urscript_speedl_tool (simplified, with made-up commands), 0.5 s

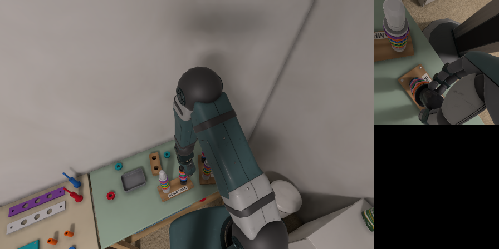R -19 848 417, -37 80 46, 50 60 -63, 33, tips 15 22 124, 24 70 125, 7 72 125. Base. Camera 1083, 0 78 63, 100 0 0

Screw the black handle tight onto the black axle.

speedl(in_tool([0.000, 0.000, 0.000, -0.01, 0.00, 0.01]), a=5)
rq_move(143)
set_thumb([-0.002, -0.026, 0.003])
set_index([0.002, 0.011, 0.000])
set_middle([0.000, 0.020, 0.002])
set_base([0.000, 0.000, 0.000])
